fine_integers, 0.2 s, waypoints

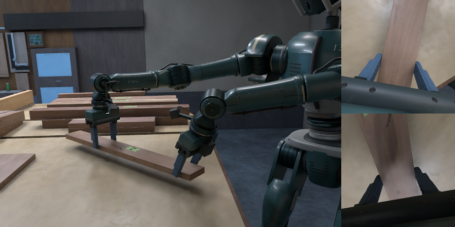R 545 -539 54, 1 1 -100, 100 6 1, 66. L 523 -183 55, 4 -42 -91, -100 -6 -1, 66. Camera 1103 345 398, -69 -69 -24, -70 71 -2
54497,-53902,5401,21474,22901,148,6586,52259,-18277,5500,20462,-19296,4649,6585

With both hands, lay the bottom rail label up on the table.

54477,-53935,5652,21495,22812,120,5580,52239,-18232,5671,20401,-19265,4625,5595
